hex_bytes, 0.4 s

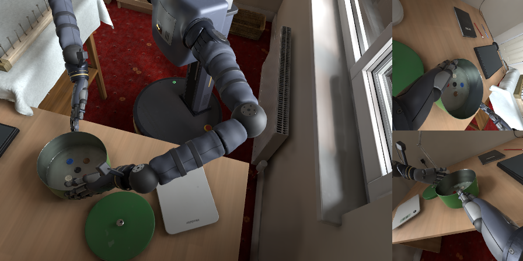R -226 784 530, 75 56 -36, -50 11 -86, 30, tips 55 104 75, 25 143 98, 4 155 101, -18 145 97, -39 121 88. L -217 737 332, -55 32 77, 55 -55 62, 33, tips 56 -104 75, 27 -147 92, 4 -157 97, -18 -150 91, -40 -123 85. Camera 842, 12 84 53, 99 -14 0

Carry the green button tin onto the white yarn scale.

81E8047F27FF800800B9680080080081E8147FE80B7F47FD80080080080080080081A8148007FF800800D2180080080080282482580082083180B849841800800800
